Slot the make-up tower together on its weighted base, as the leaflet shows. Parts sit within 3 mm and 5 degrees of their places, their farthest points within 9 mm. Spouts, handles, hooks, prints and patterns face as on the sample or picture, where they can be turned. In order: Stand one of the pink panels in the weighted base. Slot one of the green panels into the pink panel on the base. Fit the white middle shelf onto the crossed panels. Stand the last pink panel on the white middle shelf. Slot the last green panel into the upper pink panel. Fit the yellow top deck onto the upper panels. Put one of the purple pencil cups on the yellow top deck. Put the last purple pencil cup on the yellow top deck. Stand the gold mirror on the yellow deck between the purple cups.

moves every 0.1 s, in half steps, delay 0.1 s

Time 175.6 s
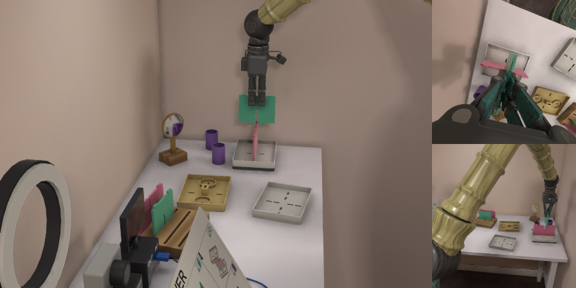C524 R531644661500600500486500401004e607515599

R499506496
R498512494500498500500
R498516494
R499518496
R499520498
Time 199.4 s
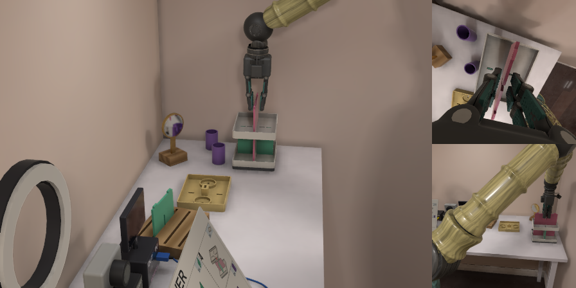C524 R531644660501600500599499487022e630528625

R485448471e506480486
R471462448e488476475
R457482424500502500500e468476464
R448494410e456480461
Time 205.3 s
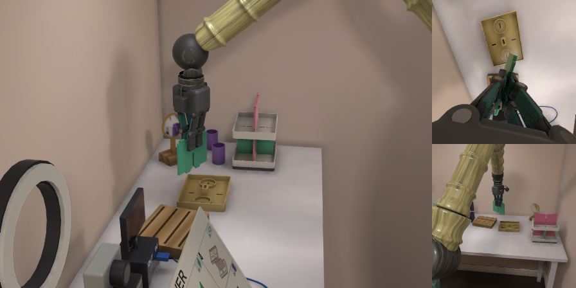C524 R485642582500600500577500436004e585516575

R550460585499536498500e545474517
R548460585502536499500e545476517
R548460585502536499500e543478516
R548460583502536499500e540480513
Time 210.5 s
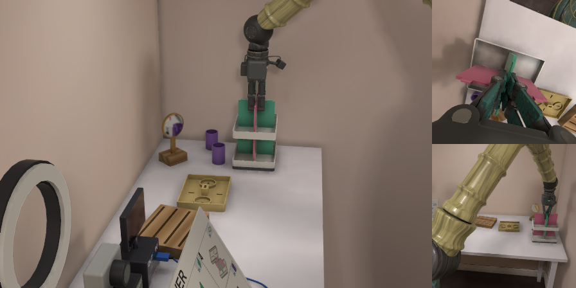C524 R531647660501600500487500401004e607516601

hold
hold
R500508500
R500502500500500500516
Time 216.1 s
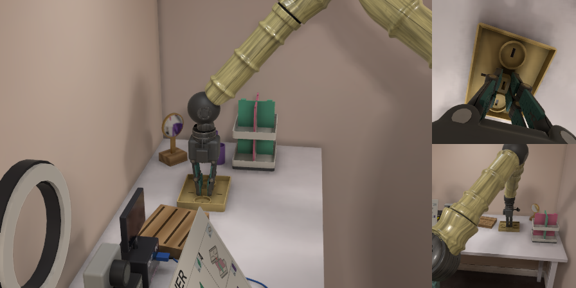C524 R492686600501600500599499488018e577542600

R500470500
R502440499
R504416501e538456500
R506398504e547450504
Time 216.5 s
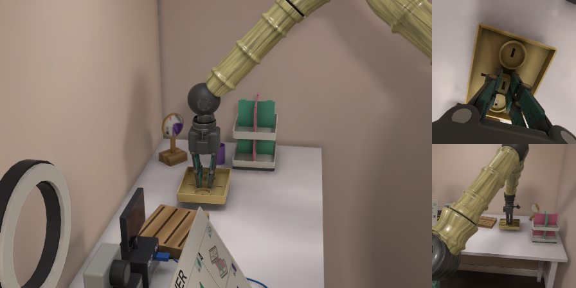C524 R492677600500600500599500488018e579538599

R507394510e551450503
R510390518e555450501
R516392522e556454505
R523396533e560458510
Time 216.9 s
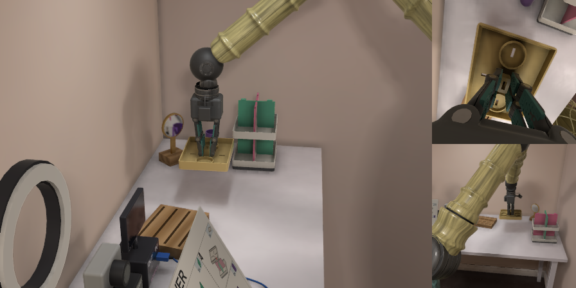C524 R493657602500600500599500488018e591527599

R529402543e563464513
R536414554e565472519
R542424564e564478524
R549440575e564484530
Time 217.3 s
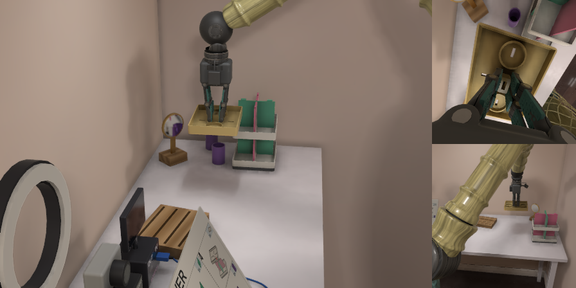C524 R501634613500600500599500488018e605519603

R553456582e563492532
R557472587e560500536
R558482591e558506538
R558490591e554510537
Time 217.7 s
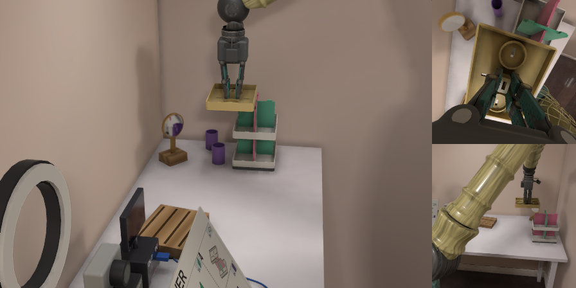C524 R513625632500600499599500488018e619517610

R558494591502502499500e551514536
R555500585e546516533
R550504577e539516531
R540514561
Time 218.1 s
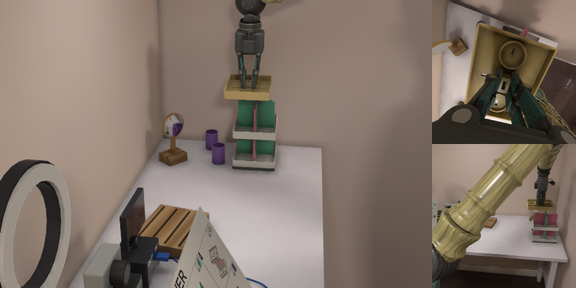C524 R525625652500600500599500487018e631520618

R529522543
R516524524
R506522506
R499514498
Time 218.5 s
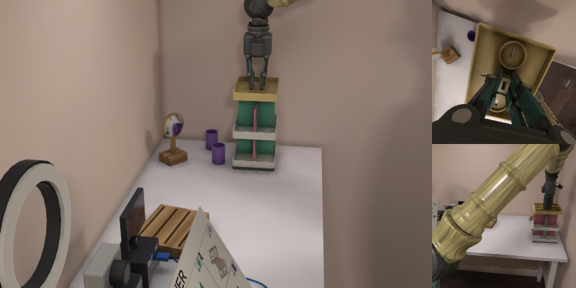C524 R531630660501600500599499487018e635523623

R499508498
hold
hold
hold
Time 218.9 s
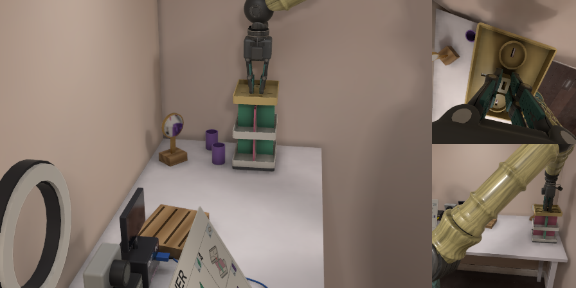C524 R531632660501600500599499487018e634524623

hold
hold
hold
R499496496
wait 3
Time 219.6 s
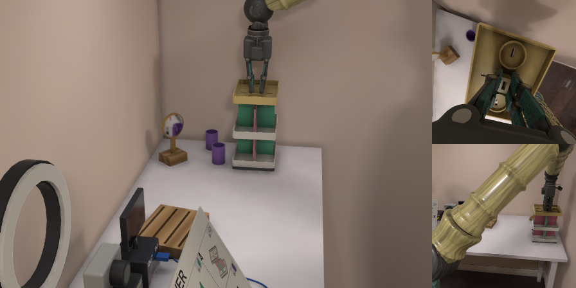C524 R530632660501600500599499487018e634524623

hold
R501502497
R501506497
R502508499
R500508500
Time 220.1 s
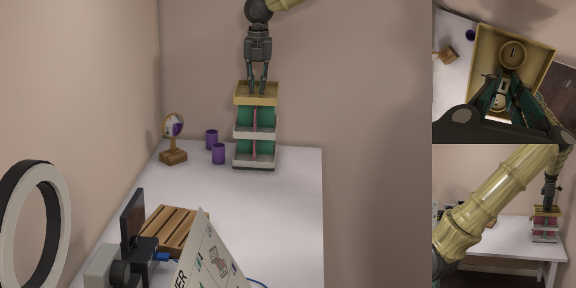C524 R531633660501600500599499487018e634524623

R499508498
R499508498e500508506
R499508498
R501510497
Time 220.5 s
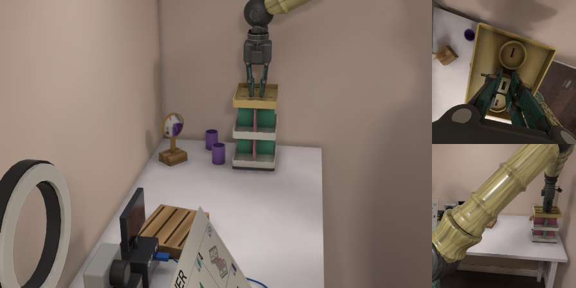C524 R531635660501600500599499487018e634525624

R499512498
R499516498
R500514500
hold
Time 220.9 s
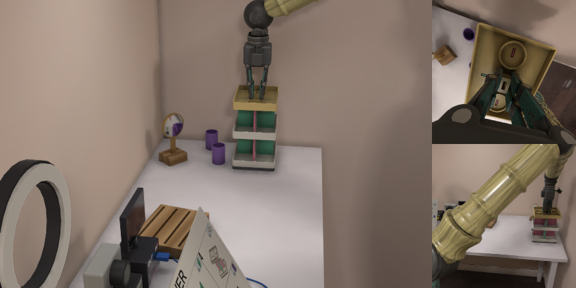C524 R531636660501600500599499487018e633526625

hold
R500506500
R500502500500500500518
hold
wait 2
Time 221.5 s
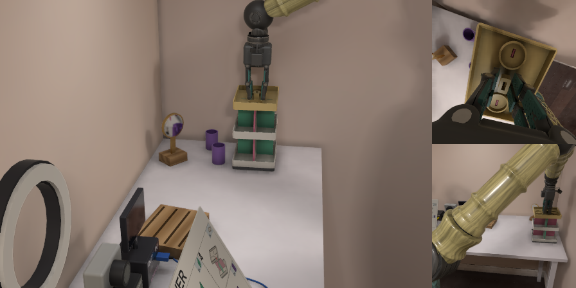C524 R531637660501600500599499487036e633526625

R501496497
R501484497
R499470498
R491452497500508500500e500486487
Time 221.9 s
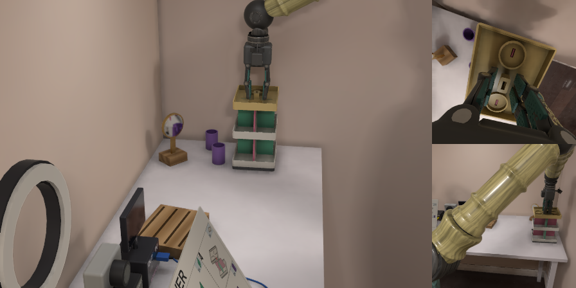C524 R531636660501600500599499487036e634525624

R482444495499522498500e489482480
R470458493501540496500e462480468
R459478490501556496522e439482461
R453492490501564496500e430488457
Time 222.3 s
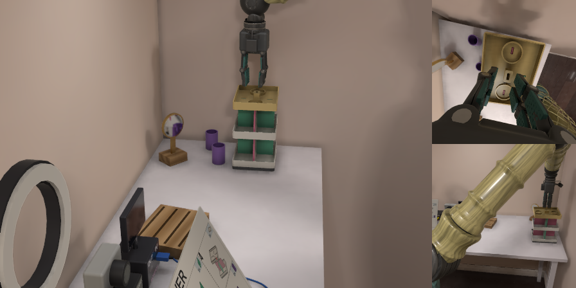C524 R527626659502600500595498470036e630522620

R453498490503568495500e428492458
R455502491503568495500
R455504491503566495500
R455508491503566497500
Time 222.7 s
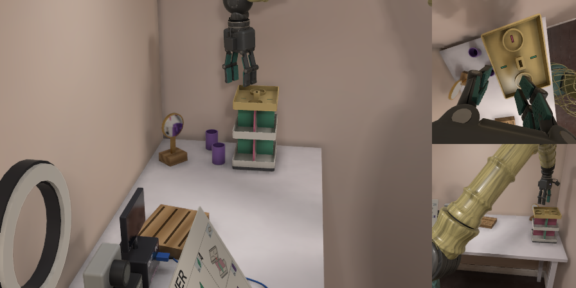C524 R517625657505600499569496427058e614520610

R457510491505566496500e433510461
R459516490504566494500e436516464
R462524491504566494500e435520466
R466538492505560496500e440524471
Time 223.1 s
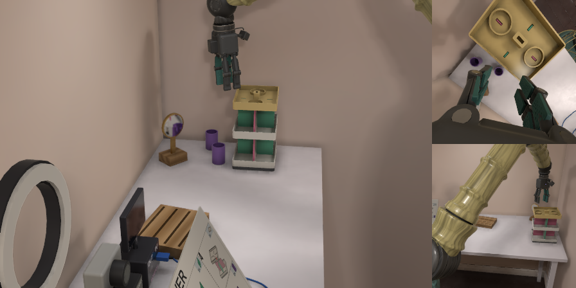C524 R507628655509600498525496403058e599522602

R473554496505552496500e445530478
R484578497504532499500e456534493
R496596499e467538508
R502602499e474540517
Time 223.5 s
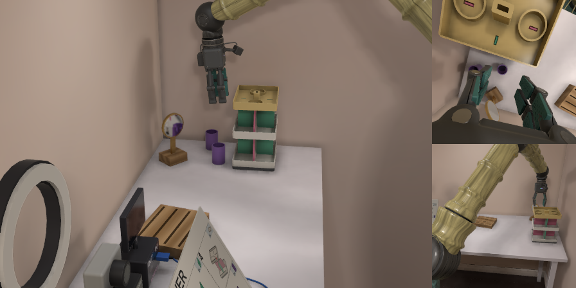C524 R501640654511599498487499401058e587529597

R500592500e476540516
R499576498e479536513
R499560498502500499500e485530511
R501540497e490520507
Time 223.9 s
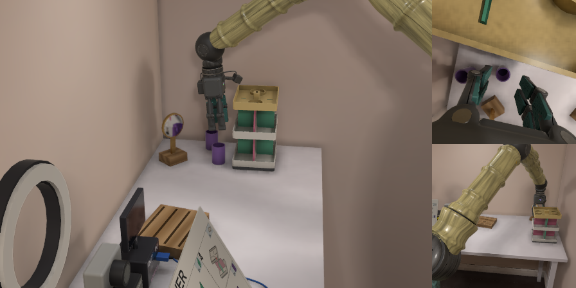C524 R501661654511599498487499401058e581538601

R501528497
R500516500
R500508500
hold
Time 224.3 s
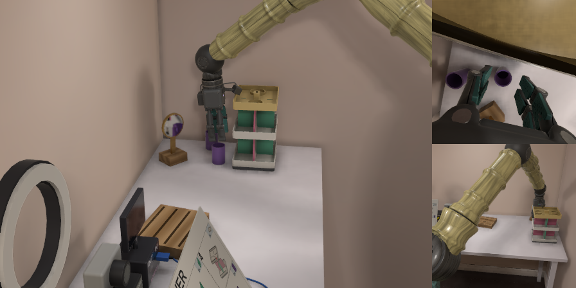C524 R501668654511599499487500401058e579541602

hold
hold
R500510500
R500520500
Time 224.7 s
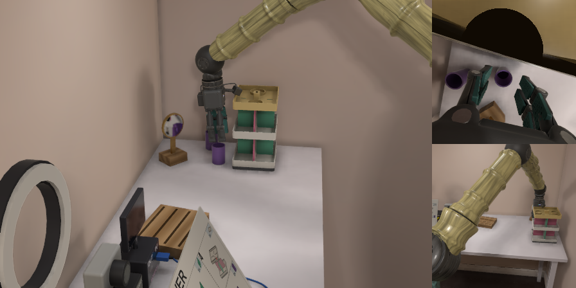C524 R501668654511599499487500401058e579542602

R500530500
R499534498
R499534498
R499530498
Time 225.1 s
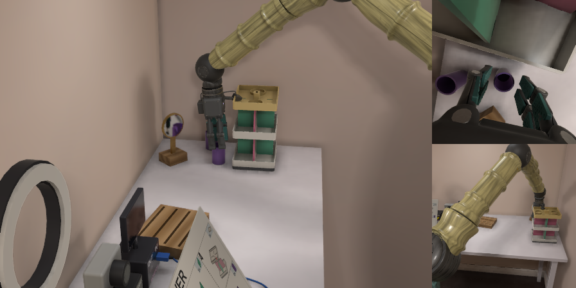C524 R501675654511599499487500401058e577545602

R500524500
R500516500500500500480
R500508500
hold
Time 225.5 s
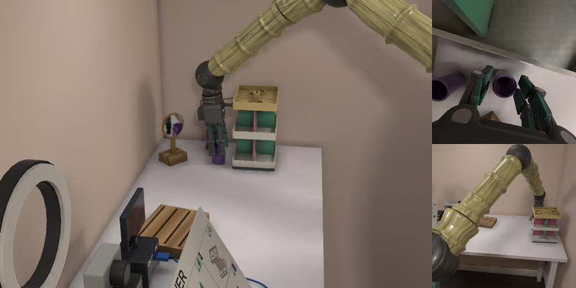C524 R501680654511599498487500401044e575548603

hold
R499500498
hold
hold
R500502500
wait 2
R497488499
R496470499e511486501
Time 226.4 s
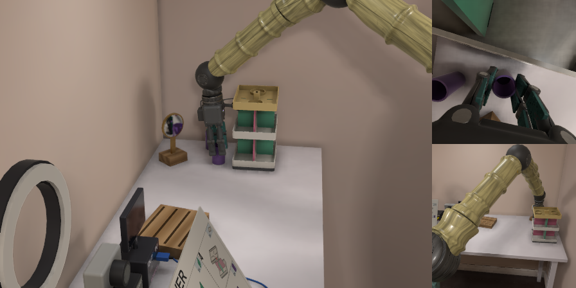C524 R501680654511599498487500401040e575549603

R490442501501494502500
R488418502500488500500
R487404500500478500500
R489402499500468500500e530458495
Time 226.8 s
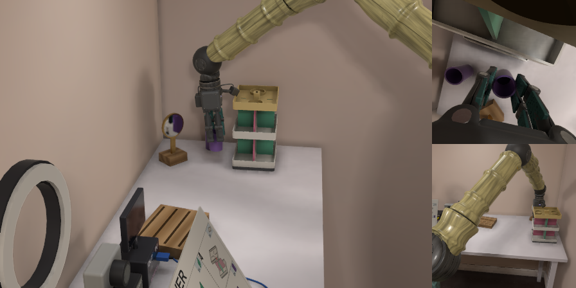C524 R499666655511599499493500400040e578543602

R496404499500464500500e533458498
R498406501500462500500e533460498
R500410500499462498500e533464498
R501408497499462498500e533464498
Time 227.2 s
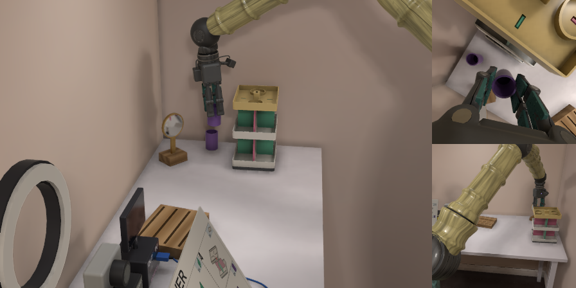C524 R498645655510599502521500402040e585534601

R503408497500462500500e535464497
R510408497500462500500e539464498
R527416491500462500500e552456498
R548430487500462500500e567448500
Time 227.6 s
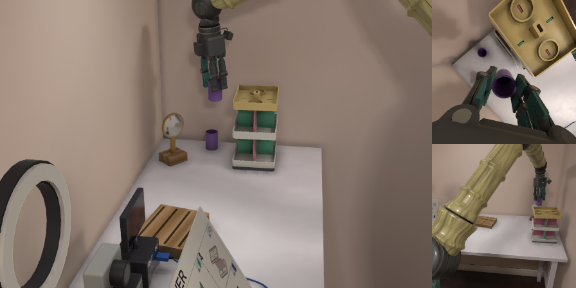C524 R499625655510599505549500413040e593526600

R567448481500462500500e581446504
R579464477499462498500e588450506
R586478475499466498500e592454506
R584490475499472498500e588460506
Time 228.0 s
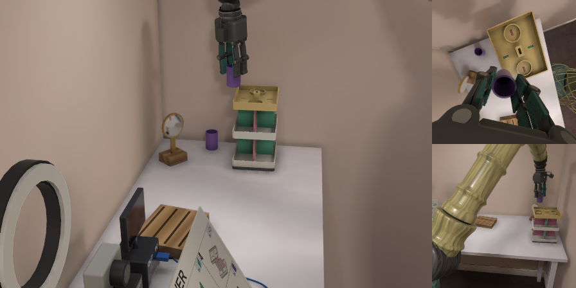C524 R512616651508599508569500428040e611514601

R571508479499482498500e567474506
R550524484500490500500
R525530492
R508524498
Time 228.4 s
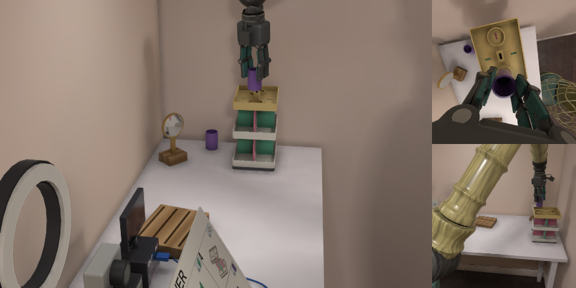C524 R528618647506599509580501440040e626508602

R501518497
R499512498499500498500
hold
hold
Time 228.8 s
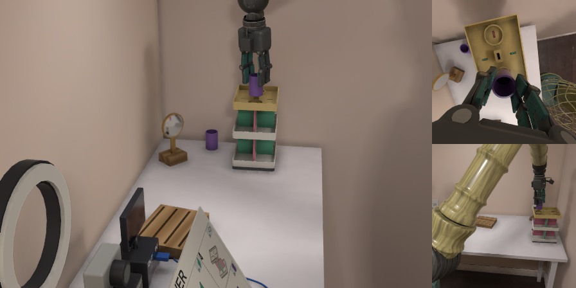C524 R529621647507599509580499440040e625508602

hold
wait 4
R499506498
R499514498
R499518498
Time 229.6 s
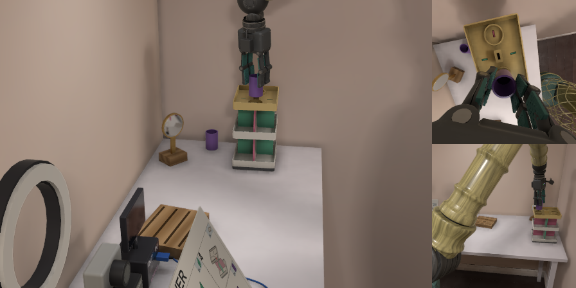C524 R529622647507599509580499440040e625508602

R500520500
R502518499
R499514498
R499512498
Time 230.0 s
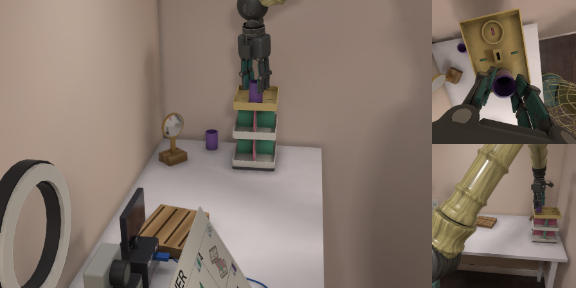C524 R529626647507599509580499440040e623510603

R500510500e503506510
R502510499499500503500e506508511
R502510499e502504506
Re499502503
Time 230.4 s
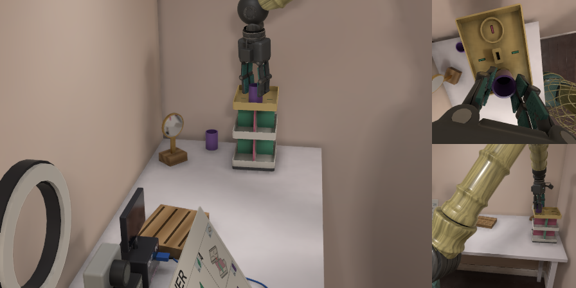C524 R529629647506599508580500440040e623511604

hold
R500504500
R500504500
R500500500
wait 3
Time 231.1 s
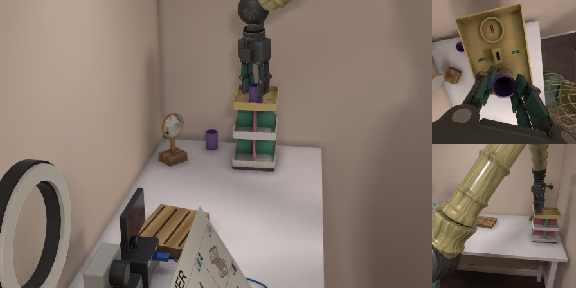C524 R529629647506600508580500440040e623511604

R499500498500500500516
hold
hold
hold
hold
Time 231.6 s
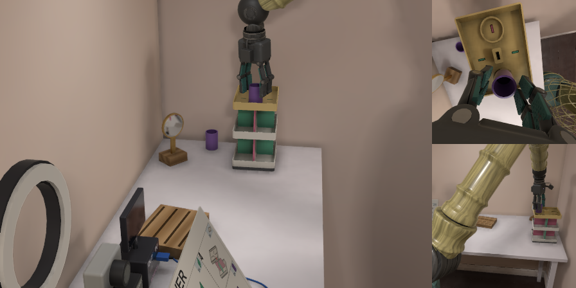C524 R529629647506600508580500440056e623511604

R500490500
R500478500
R498460501
R493448504500500500503
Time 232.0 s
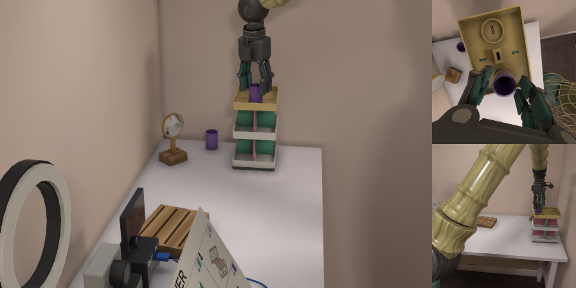C524 R529627647506600508580500440056e624510604

R475452527500496500500e494508506
R452468553500492500500e470530524
R435490571499488498500e450548535
R428506578502482499500e441560538
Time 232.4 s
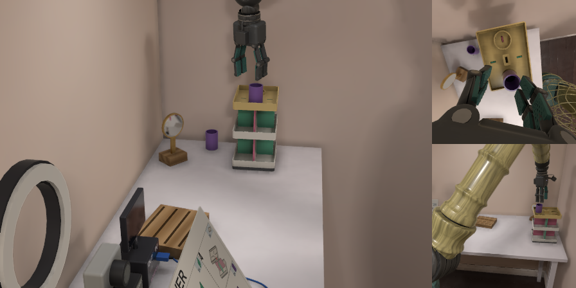C524 R523617653506600508582500442059e622512605

R429518575502478499500e438568537
R433524572500478500500e436574535
R436540569501478502500e437576533
R440558563503478501500e440578530
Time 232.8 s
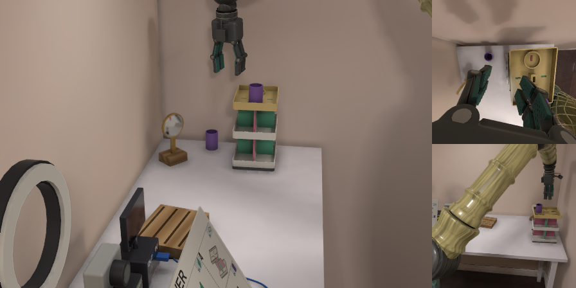C524 R508620669506599508589499455059e608526613

R451576551503478501500e450578528
R466588538503478501500
R480598523503478501500
R488602510501478502500
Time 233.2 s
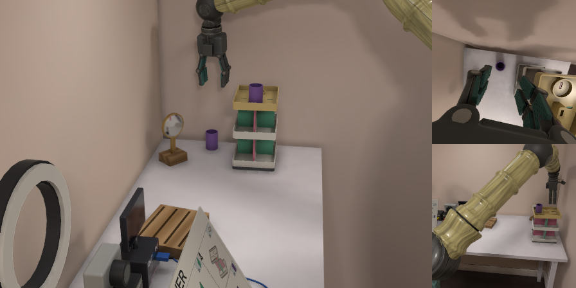C524 R497635681504599509596499470059e596543619

R496598501501480502500
R499590498501484502500e493538519
R499574498e495534516
R500558500503496501500e493528511
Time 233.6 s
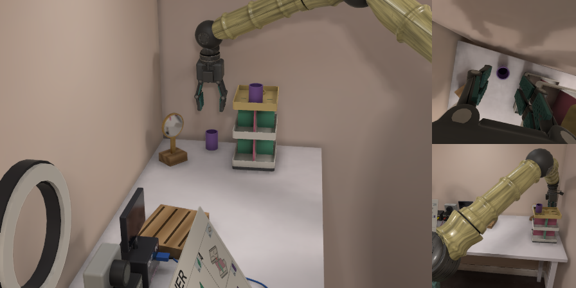C524 R496657682502600510599499485059e593553623

R500542500
R501526497500498500500
R501514497
R499510498
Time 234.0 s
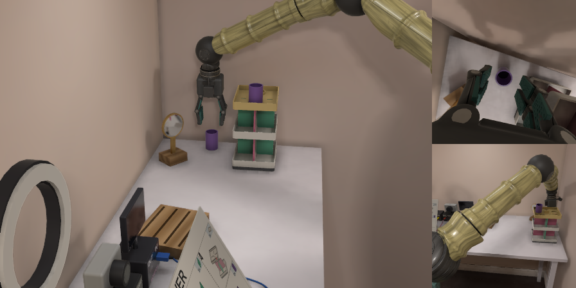C524 R496666682502599510599499487059e591558625

R499506498
hold
hold
hold
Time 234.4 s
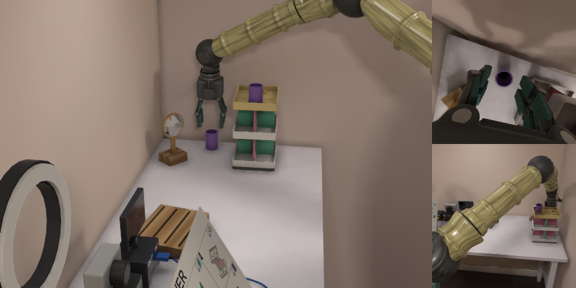C524 R496669682502599510599499487059e591559625

hold
R500508500
R500518500
R501528497
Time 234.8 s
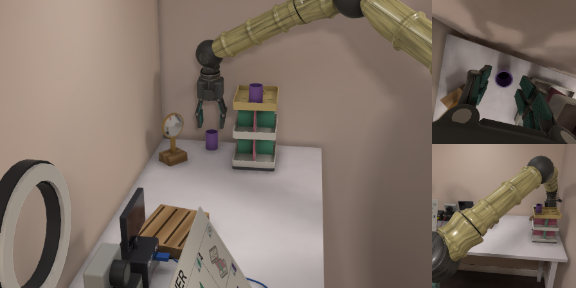C524 R496670682502599510599499487059e591559625

R501532497
R499534498
R500530500
R500524500
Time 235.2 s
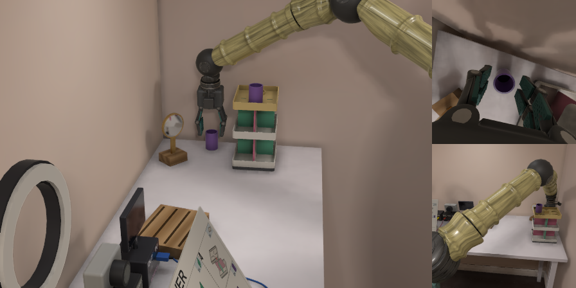C524 R496677682502599510599499487059e589563625

R499514498500500500479
R499508498
hold
hold
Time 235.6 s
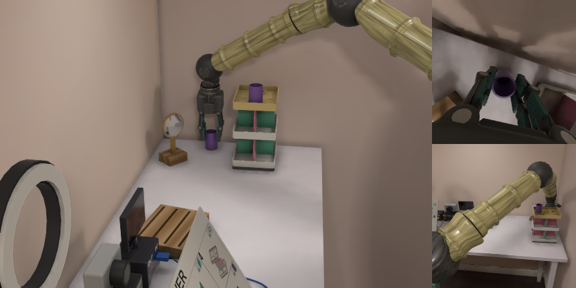C524 R496680682502599510599499487040e588565625

R502500499
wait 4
R499486498
R499468498
R499440498e516470499
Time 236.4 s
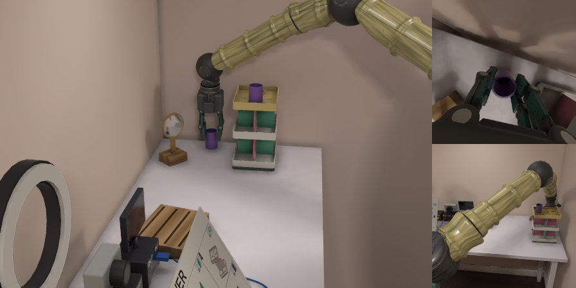C524 R496678682502599510599499487040e588564625

R501420497e522460497
R501404497e523454493
R501392497e522452489
R499388498e521452487
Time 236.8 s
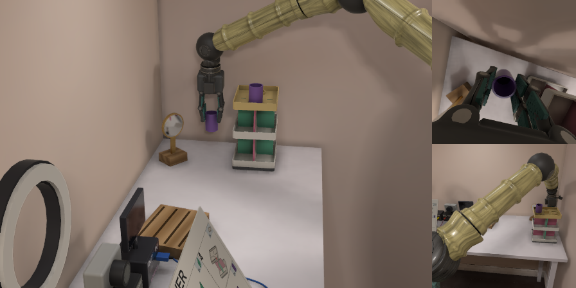C524 R496661682502599510599499487040e592556624

R499388498e519456486
R501390497e516458484
R504390499e519460486
R513394496500494500500e530456488
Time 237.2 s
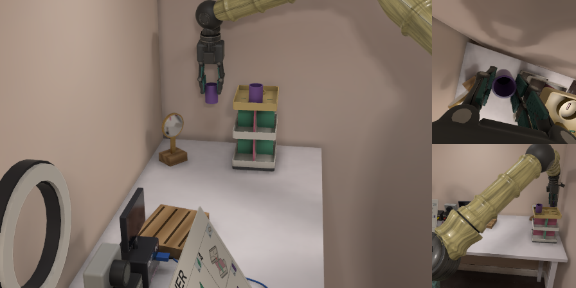C524 R496636682502599510599500487040e597546621

R530404490500486500500e546450494
R556428484500474500500e570446503
R574448481500466500500e592446513
R583468478499462498500e602456518
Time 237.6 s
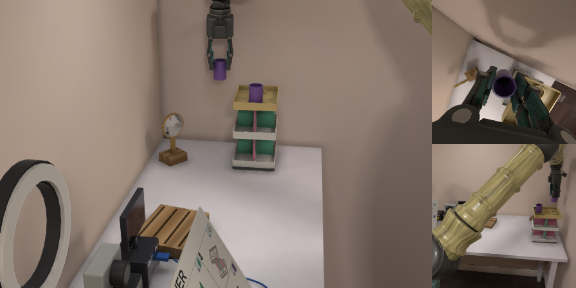C524 R503619680500599511600500498040e608535620

R587478476499462498500e605464519
R587490476499464498500e605474519
R583498476500466500500e600482518
R567512481500474500500e577494517
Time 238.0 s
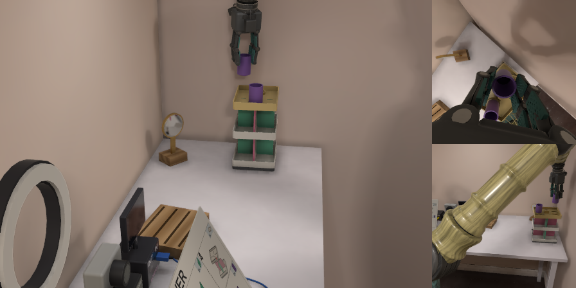C524 R524614675497599511596500529040e631526624

R548526485499484498500
R523530493
R508526498499498498500
R499516498
